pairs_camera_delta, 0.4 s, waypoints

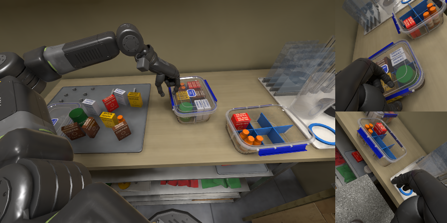R 582 159 251, 4 68 73, -44 -64 62, 96, tips 15 -12 123, 21 106 124, 4 106 125, -13 107 122, -28 104 102. L 3 -73 526, 1 69 72, -97 20 -17, 16, tips 15 -25 125, 16 -69 126, 6 -43 75, -10 -40 67, -21 -39 60. Base. Head 34 43. Camera 1338, -4 -68 -73

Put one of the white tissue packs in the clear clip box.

R: position x=+0 y=+0 z=+0 rotation rx=+0.0 ry=+0.0 rz=+0.0 thumb thumb_x=+0 thumb_y=+0 thumb_z=+0 index index_x=+0 index_y=+0 index_z=+0 | L: position x=-148 y=-44 z=+55 rotation rx=+1.1 ry=+18.2 rz=+18.0 grip=+1 thumb thumb_x=+0 thumb_y=+0 thumb_z=+0 index index_x=+0 index_y=+0 index_z=+0 middle middle_x=+0 middle_y=+0 middle_z=-1 ring ring_x=+0 ring_y=+0 ring_z=+0 little little_x=+0 little_y=+0 little_z=+0 | base forward=+0 left=+0 turn_left=+0.0
